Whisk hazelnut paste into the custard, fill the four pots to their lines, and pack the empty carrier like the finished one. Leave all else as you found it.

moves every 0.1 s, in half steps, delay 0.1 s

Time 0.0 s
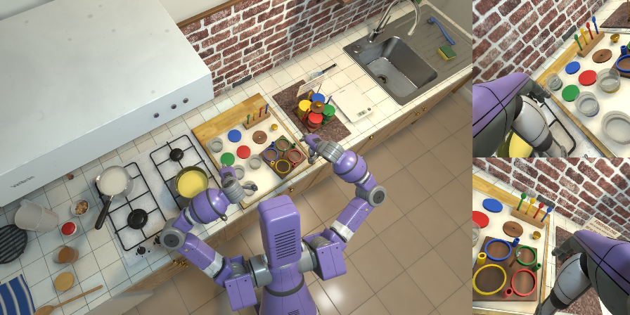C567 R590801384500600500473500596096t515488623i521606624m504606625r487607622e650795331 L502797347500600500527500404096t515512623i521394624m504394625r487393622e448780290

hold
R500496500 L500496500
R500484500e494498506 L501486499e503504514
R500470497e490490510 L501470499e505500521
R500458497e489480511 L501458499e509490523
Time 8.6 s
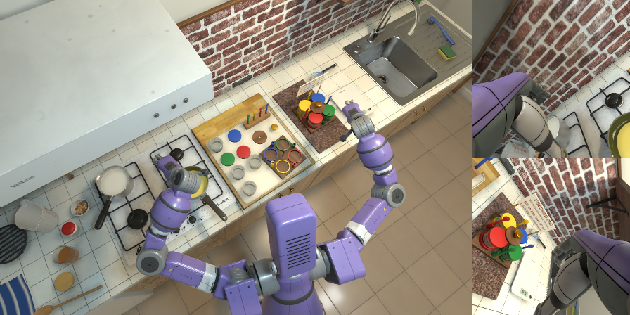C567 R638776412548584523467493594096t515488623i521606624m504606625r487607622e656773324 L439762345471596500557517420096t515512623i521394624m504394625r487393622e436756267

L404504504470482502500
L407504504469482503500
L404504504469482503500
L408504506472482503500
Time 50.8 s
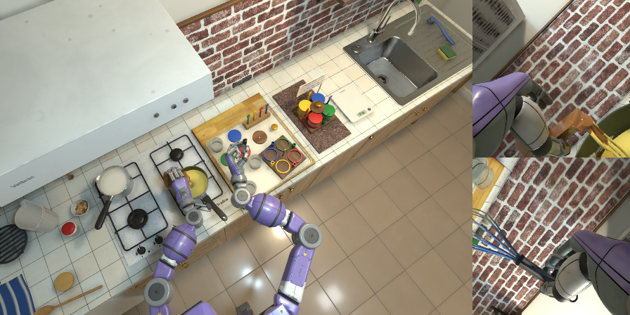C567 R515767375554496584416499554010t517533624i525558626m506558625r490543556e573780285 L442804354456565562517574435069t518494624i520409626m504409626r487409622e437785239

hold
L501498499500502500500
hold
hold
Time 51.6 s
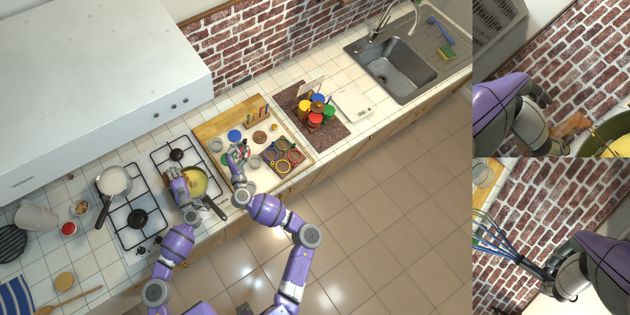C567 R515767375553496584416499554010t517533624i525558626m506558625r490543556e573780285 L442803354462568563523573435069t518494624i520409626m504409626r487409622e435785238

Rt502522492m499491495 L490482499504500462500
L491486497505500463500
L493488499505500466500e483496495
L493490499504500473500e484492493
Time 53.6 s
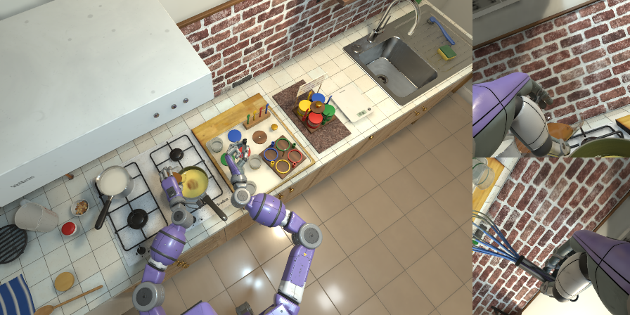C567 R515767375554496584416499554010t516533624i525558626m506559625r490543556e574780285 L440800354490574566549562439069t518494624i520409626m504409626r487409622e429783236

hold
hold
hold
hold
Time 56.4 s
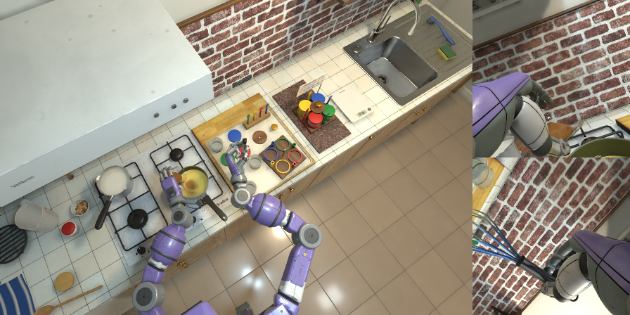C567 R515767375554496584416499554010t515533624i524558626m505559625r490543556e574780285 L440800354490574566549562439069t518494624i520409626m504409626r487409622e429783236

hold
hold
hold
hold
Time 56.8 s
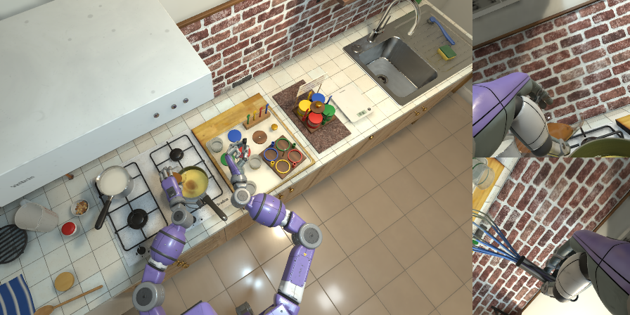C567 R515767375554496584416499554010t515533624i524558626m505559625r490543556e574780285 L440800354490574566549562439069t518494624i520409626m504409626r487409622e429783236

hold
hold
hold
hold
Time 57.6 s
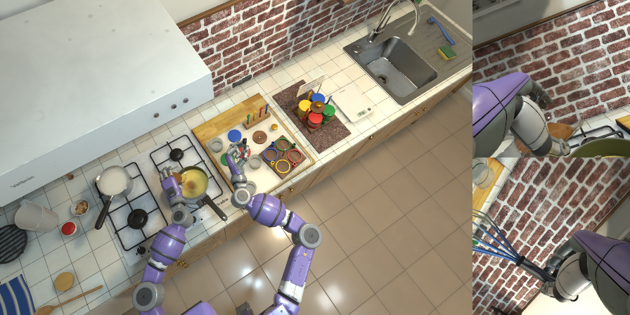C567 R515767375554496584416499554010t515533624i524558626m505559625r490543556e574780285 L440800354490574566549562439069t518494624i520409626m504409626r487409622e429783236

hold
hold
hold
hold
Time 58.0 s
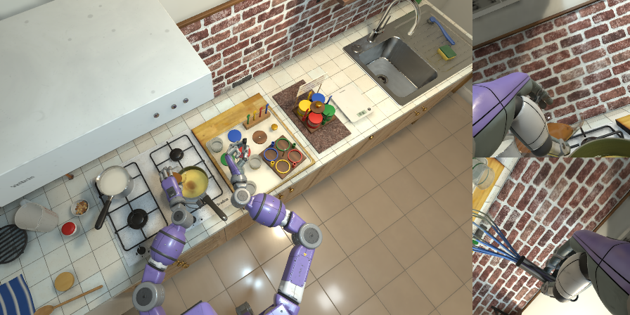C567 R515767375554496584416499554010t515533624i524558626m505559625r490543556e574780285 L440800354490574566549562439069t518494624i520409626m504409626r487409622e429783236

hold
hold
hold
hold
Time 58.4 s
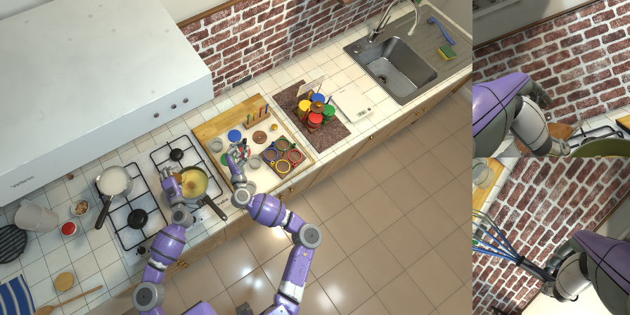C567 R515767375554496584416499554010t515533624i524558626m505559625r490543556e574780285 L440800354490574566549562439069t518494624i520409626m504409626r487409622e429783236

hold
hold
hold
hold
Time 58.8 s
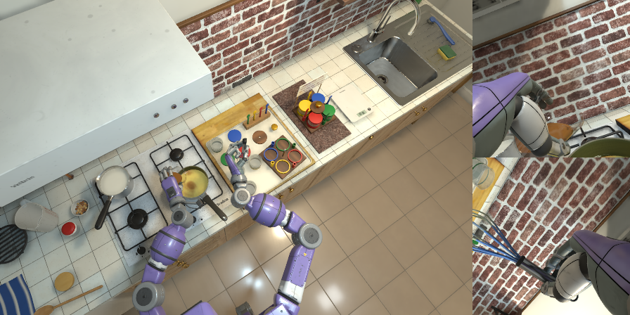C567 R515767375554496584416499554010t515533624i524558626m505559625r490543556e574780285 L440800354490574566549562439069t518494624i520409626m504409626r487409622e429783236

hold
hold
Rt502521493m500491496
L500498500499500499500
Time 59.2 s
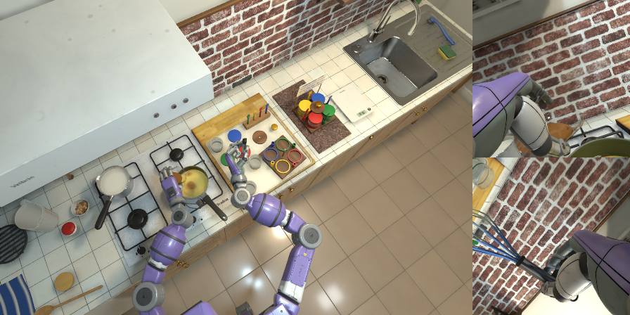C567 R515767375554496584416499554010t515533624i524558626m505559625r490543556e574780285 L440800354490574566549562439069t518494624i520409626m504409626r487409622e429783236

L500498500501500490500
L500496500503500480500
L499496499504500473500e490498496
L499496499504500467500e486490495
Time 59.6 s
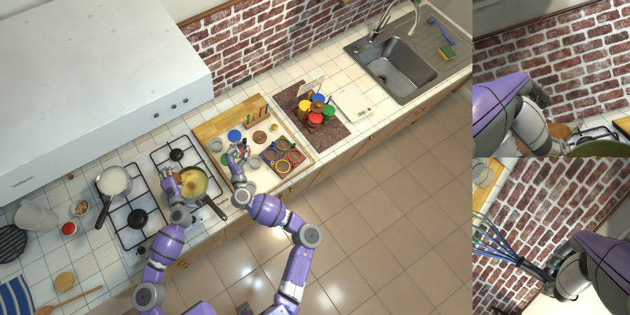C567 R515767375553496584416499554011t514532624i524557625m505559625r490543556e574780285 L440799354497574567555557439069t518494624i520409626m504409626r487409622e429784236

L500496497505500463500
L500498497504500462500
L500496500504500462500
L500498500504500462500
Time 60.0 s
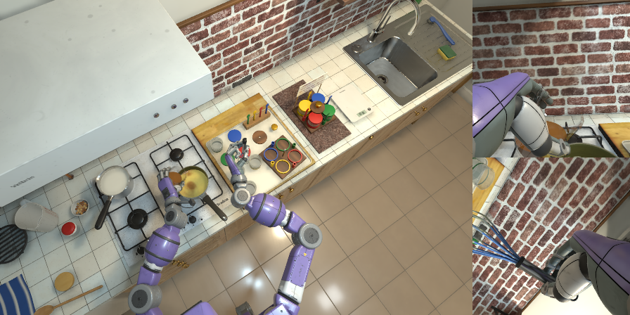C567 R515767375553496584416499554011t514532624i524557625m505559625r490543556e573780285 L441799354516570569568543441069t518494624i520409626m504409626r487409622e426784235

L499498499504500462500
L493498496505498460500
L476494485507496462500
Rt503522492i498487495 L457492472505492466500
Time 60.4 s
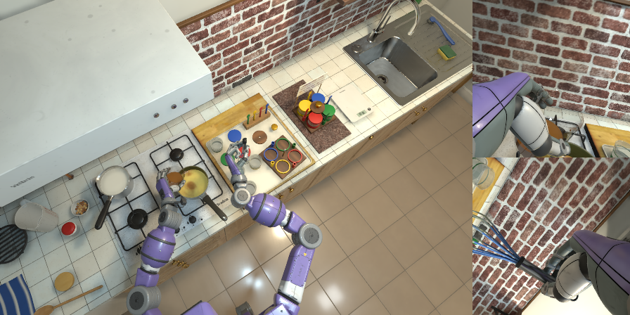C567 R515767375553496584416499554011t514532624i524557625m505559625r490543556e574780285 L441799353535561572578523442069t518494624i520409626m504409626r487408622e424787233

L430488457504488476500
L414486447504484484500e434516450
L406484442504484493500e433508449
L404484441503484497500e437506444
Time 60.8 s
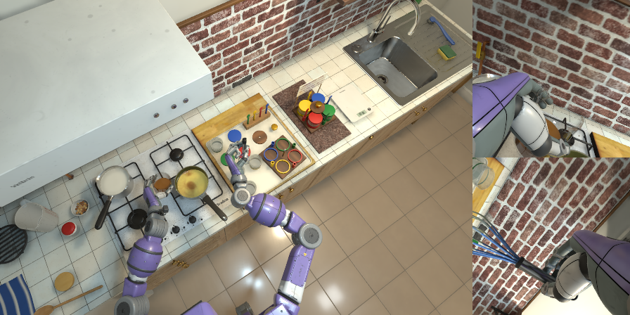C567 R515767375553496584416499553011t515532624i525557625m505559625r490543556e574780285 L426796344537552577586512451069t518494624i520409626m504409626r487408622e412792226

L409486442500484497500e446504447
L407484443500482497500e451500447
L409486442501484499500e454498447
L406484442501484499500e457500444
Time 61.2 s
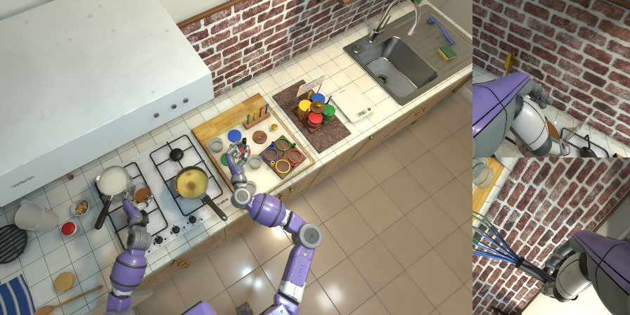C567 R515767375553496584416499553011t515532624i525557625m505559625r490543556e574780285 L406793333528551581592511462069t517494624i520409626m504409626r487408622e401793214

L404484441500484497500e461500445
L407484443501482496500e465494450
L407482443503482497500e468492450
Rt504523492 L407484443501484499500e471492449
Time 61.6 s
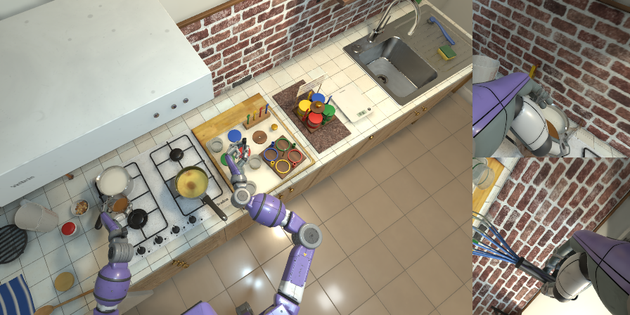C567 R515767375553496584416499553011t515532624i525557625m505559625r490543556e574780285 L386790321519549585596509474069t517494624i520409626m504409626r487408622e392792203

L404484441501484499500e474492449
L406484442501482499500t503447484i500524499m500523496r500507500e478492454
L410486443500482497500e481490456
L410486443500484497500e484490459
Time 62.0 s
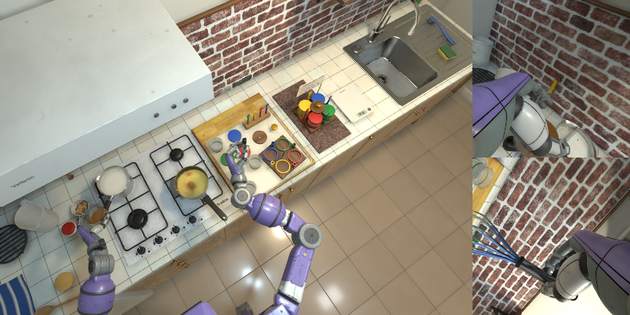C567 R515767375553496584416499553011t515532624i525557625m505559625r490543556e574780285 L366787309509548587599508486069t517493624i520409626m504409626r487408622e387791193

L407482443503484497500e485490461
L406482442503482497500e488490463
L406486442501482499500e490490468
L407482443501482499500e491486472
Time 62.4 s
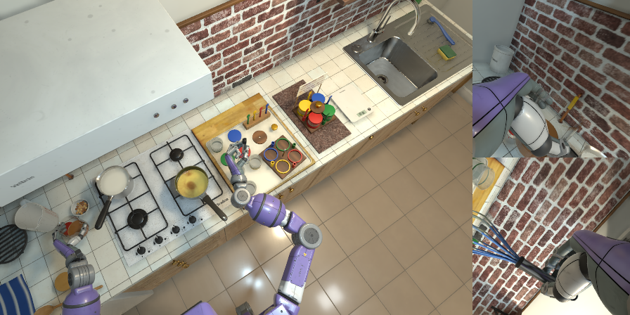C567 R515767375553496584416499553011t515532624i525557625m505559625r490543556e574780285 L346784297499547588600505498069t518493624i519409626m503409626r487408622e384789184

L407486443500484497500e494488477
L407486443501484499500e494488483
L414496447501484499500e496492485
L426512453501484499500e497498486
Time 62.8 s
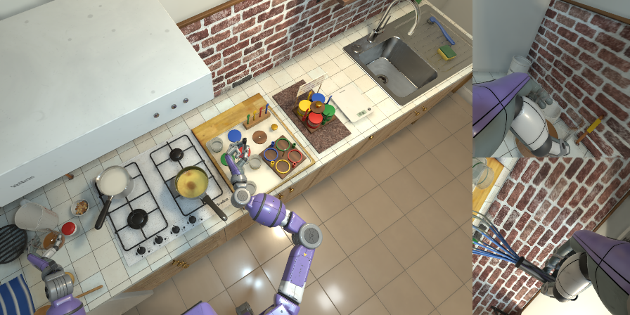C567 R515767375553496584416499553011t515532624i525557625m505559625r490543556e574779285 L326781285490546588599504509069t518493624i519409626m503409626r487408622e382786179

L447526465501488499500
L464538476
L480550489500496500500
L489550495
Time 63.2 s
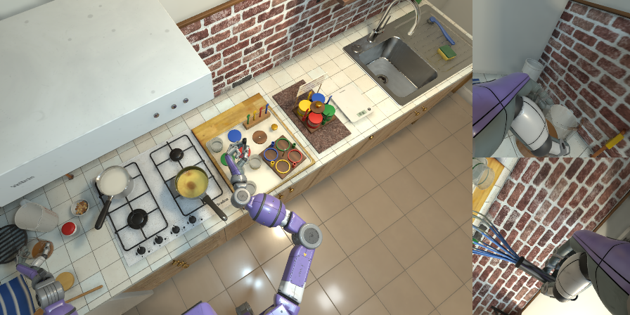C567 R515767375553496584416499554011t515532624i525557625m505559625r490543556e574780285 L316788279484546588599503516069t518493624i519409626m503409626r487408622e382787177

L497552497
L500554497
L501552499
L501556499
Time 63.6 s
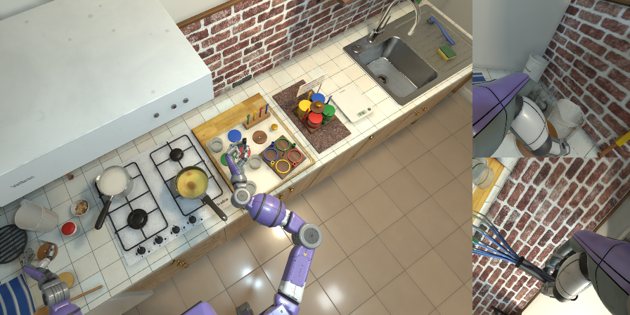C567 R515767375553496584416499554011t515532624i525557625m505559625r490543556e574780285 L314799278483546587598503517069t518493624i519409626m503409626r487408622e382792175

L500554500
L500554500e503516500
Rt505523492 L501554501e503516500
L501554499e504520501
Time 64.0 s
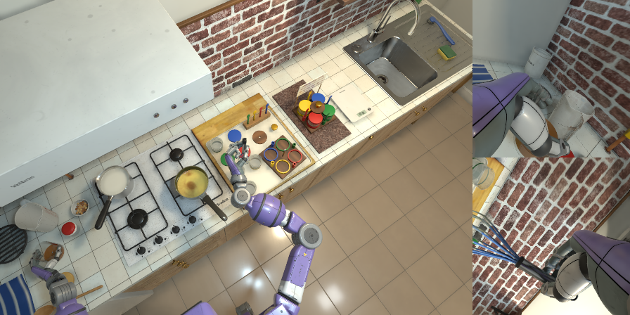C567 R515767375553496584416499554011t515532624i525557625m505559625r490543556e573780285 L314811278483546587599503517069t518493624i519409626m503409626r487408622e383797175

L501556499e506524503
L501550499e506522506
L501556499e509524506
L500552500e509522508
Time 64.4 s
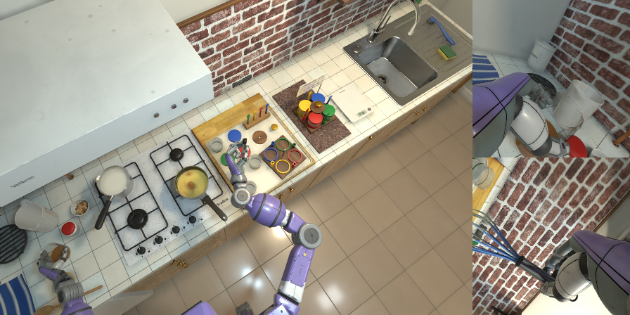C567 R515767375553496584416499554011t516532625i525557626m505559625r490543556e573780285 L315823278483546587598503517069t518493624i519409626m503409626r487408622e384802175

L500554500
L501556499t502448485r501507500
L501552499
L501542499
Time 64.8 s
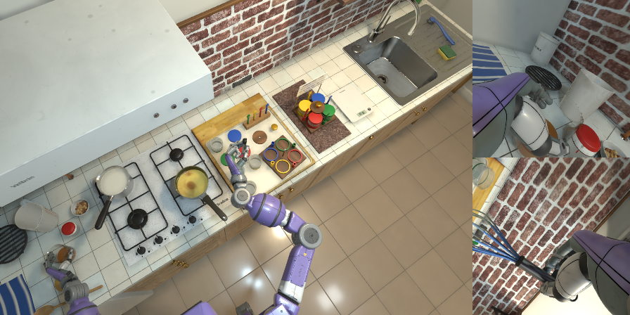C567 R515767375553496584416499554011t516532625i525557626m505559625r490543556e574780285 L315835278484546587599503517069t518493624i519409626m503409626r487408622e387807177

L500524500
hold
hold
hold
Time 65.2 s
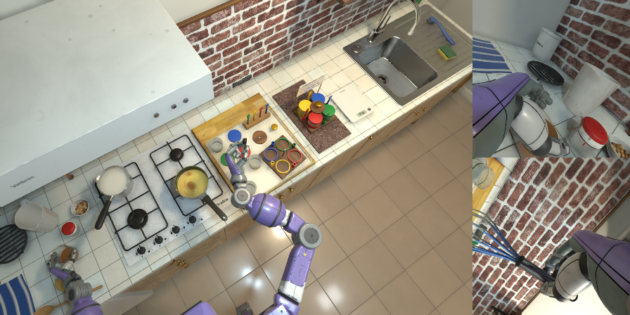C567 R515767375554496584416499554011t516532625i525557626m505559625r490543556e574780285 L315840278483546587598503517069t518493624i519409626m503409626r487408622e388810179

hold
hold
hold
L500500497500500497500
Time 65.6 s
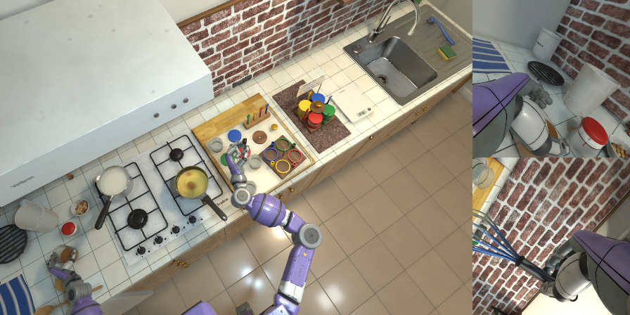C567 R515767375554496584416499554011t516532625i525557626m505559625r490543556e573780285 L315839278483546587598503517069t518493624i519409626m503409626r487408622e388810179

L500504497
L500506497
L500508500t500459492i501518500m501518498r501505500
L500504500t500486500i500506501m500506500r500502500
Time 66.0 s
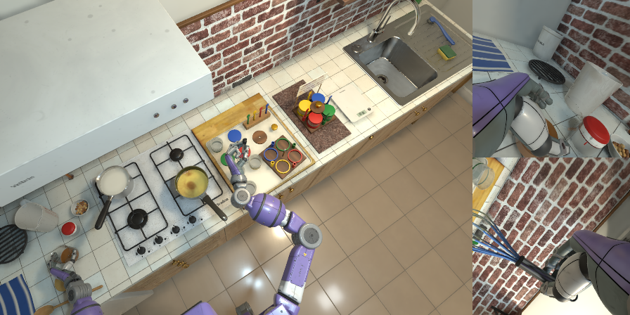C567 R515767375553496584416499554011t516532625i525557626m505559625r490543556e573780285 L315841278484546587599502517069t518493624i519409626m503409626r487408622e388810179

Lt500501500i500499500m500499500r500499500
Lt500501500r500499500
Lt501500500i500498500m500498500r500498500
Lt501500500i500498500m500498500r500497500
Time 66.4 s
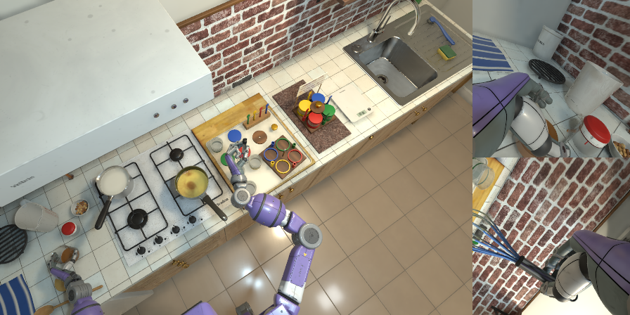C567 R515767375554496584416499554011t516532625i525557626m505559625r490543556e573780285 L315841278484546587599502517075t517497624i519407626m504407626r487407622e388811179

Lt501504499i500494500m500494500r500494500
Rt503523492i496486495 Lt499513499i501489499m500489500r500489500
Lt498516499m500489500r501489500
Li501494499
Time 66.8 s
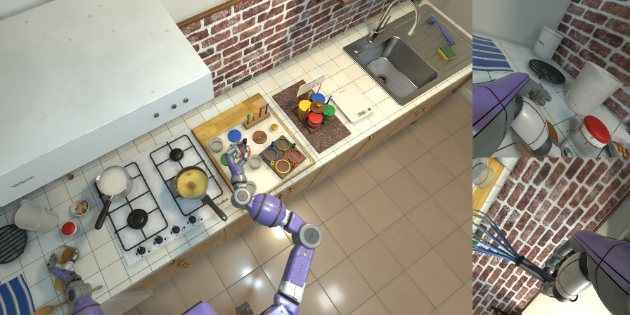C567 R515767374554496584416499554011t516533624i524558626m505559625r490543556e573780285 L315841278484546587599502517091t517505624i520398625m503399626r487399622e388810179

Lt499505499
Li501499500r500499500
hold
Lt500499500
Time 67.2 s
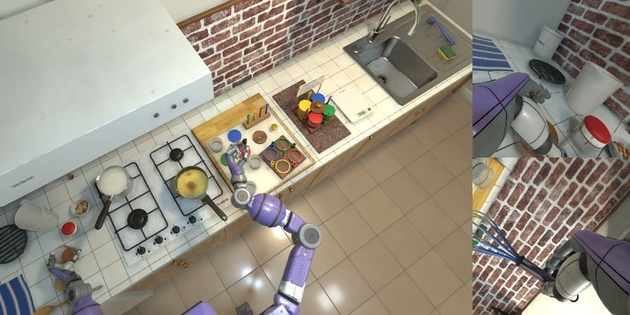C567 R515767374554496584416499554011t516533624i523558626m505559625r490543556e573780285 L315841278484546587599502517096t515513623i521395624m503394626r488393622e388810179

hold
hold
hold
hold
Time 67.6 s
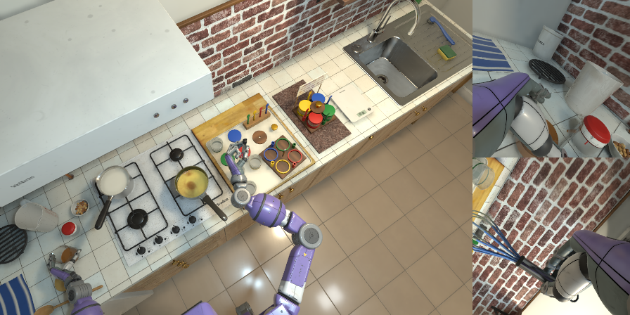C567 R515767375554496584416499554011t516533624i523558626m505559625r490543556e573780285 L315841278484546587599502517096t516512623i521394624m503394626r488393622e388810179

hold
hold
R476502493 L505486483
R449504484 L512472462501500501500
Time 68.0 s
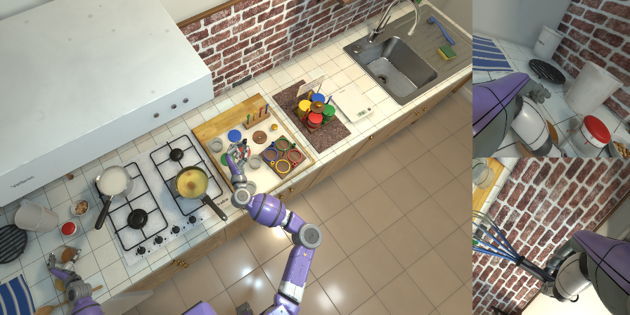C567 R515767374554496584416499554011t516533624i523558626m505559625r490543556e573780285 L315841278484546587599502517096t515512623i521394624m503394626r488393622e388810179

R422506474e451496519 L511462443
R409506467 L512460439500500500500
R399506466499500499500t502522492 L510450440e483462425
R398510467 L512444450e485456435
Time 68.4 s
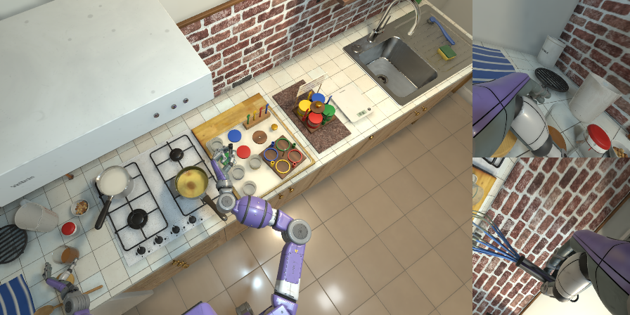C567 R499769369553496584415499553011t516533624i523558626m505559625r490543556e564779289 L317833266483545587598502518096t515512623i521394624m503394626r488393622e386808165

R396508466 L512428467496506501500
R399506466 L515424484490512504500
R399508466499498499500e412498504 L523434491485518510500
R399508466e412494498 L531454491480524512500
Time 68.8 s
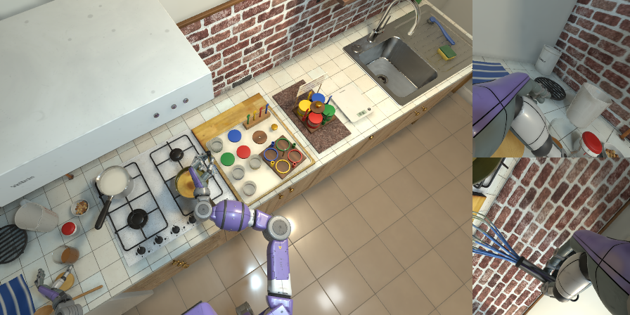C567 R477770362553496584416500553010t515533624i523557626m505559625r490543556e545780292 L321818260486549586599506512096t515512623i521394624m503394626r488393622e383798154

R401508467e408496494 L535464490479526513500
R408514469e409502490 L537464488478528514500
R435526478500500497500 L537464491478528514500
R463534486 L537460491478528514500
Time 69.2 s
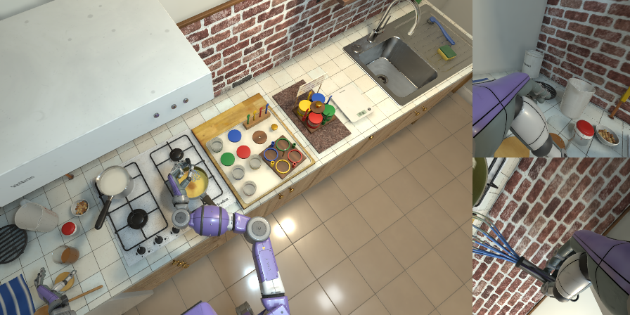C567 R457773355553496585415501553010t515533624i523557626m505559625r490543556e526780291 L328811258496561579598516492096t515512623i521394624m503394626r488393622e382791149

R487528496500500500500 L539466491476528513500
L537464491476528513500
R500500500 L537464491476526513500
L538464492475528514500
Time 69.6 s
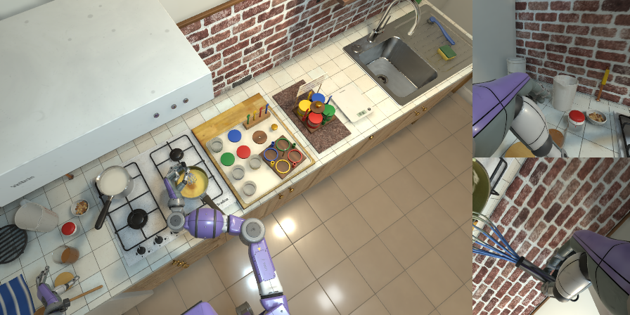C567 R454777354553495585415502553010t515533624i523557626m505559625r490543556e522782290 L336804255504574567593522470096t515512623i521394624m503394626r488393622e383786145

L538464492478528514500
L537464491478528514500
L537464491478526514500
L539464491476528513500
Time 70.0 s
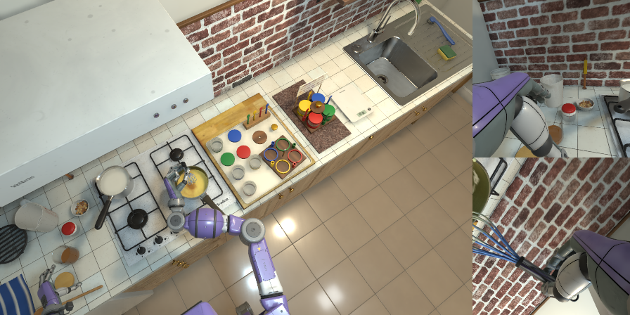C567 R454777354553495585415502553010t515533624i523557626m505559625r490543556e522782290 L345797253508585553582525449096t515512623i521394624m503394626r488393622e382783145

L538466492476528513500
L538466492478528514500
L540466494478526514500
L539464491475526514500
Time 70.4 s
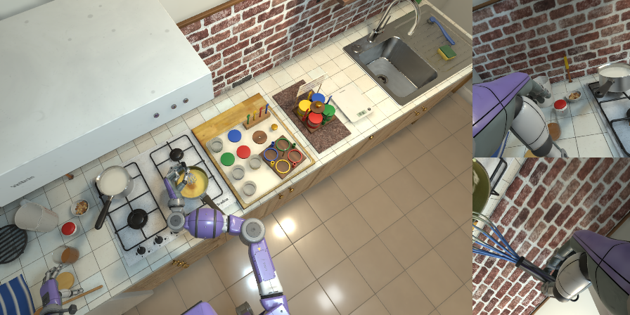C567 R454777354553495585415502553010t515533624i523557626m505559625r490543556e522782290 L353790251507593537568522430096t515512623i521394624m503394626r488393622e382780148

L541464492475528514500e496478524
L538466492478528514500
L538468492478526512500
L538468492478524512500
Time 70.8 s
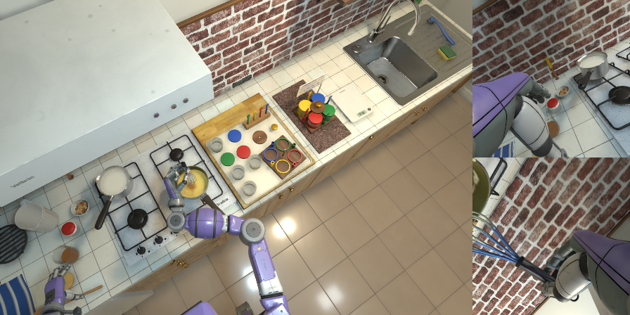C567 R454777354553495585415502553010t515533624i523557626m505559625r490543556e522782290 L361783248503598519550515415096t515512623i521394624m503394626r488393622e381776153

L532472495482520510500
L524480495486516509500
L511490497493508504500
hold
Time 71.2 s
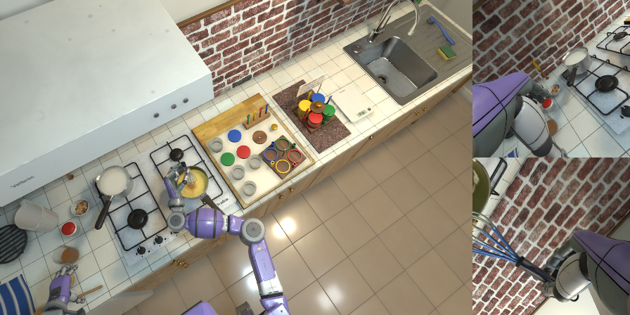C567 R454777354553495585415502553010t515533624i523557626m505559625r490543556e522782290 L367778247497600507538508408096t515512623i521394624m503394626r488393622e381773158

hold
L500500500500500500500
hold
hold
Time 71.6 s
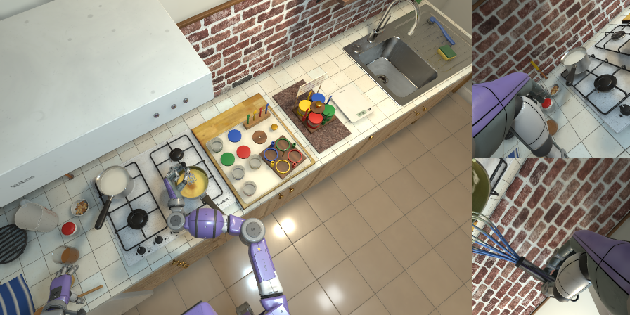C567 R454777354553495585415502553010t515533624i523557626m505559625r490543556e522782290 L367777246497600507537507408096t515512623i521394624m503394626r488393622e381773159

hold
hold
hold
hold
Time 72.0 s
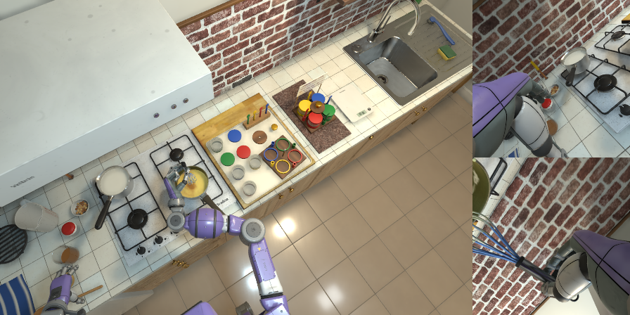C567 R454777354553495585415502553010t515533624i523557626m505559625r490543556e522782290 L367777247497600507537507408096t515512623i521394624m503394626r488393622e381773159

hold
hold
hold
hold
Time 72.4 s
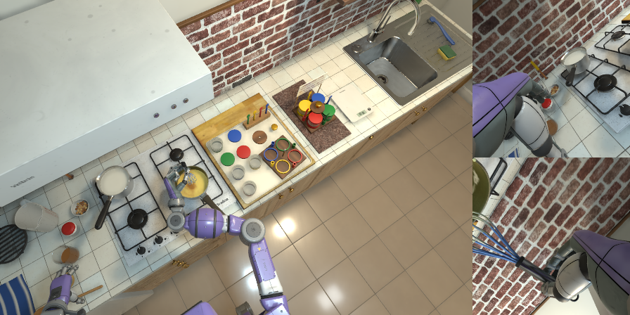C567 R454777354553495585415502553010t515533624i523557626m505559625r490543556e522782290 L367777247497600507537507408096t515512623i521394624m503394626r488393622e381773159

hold
hold
hold
hold
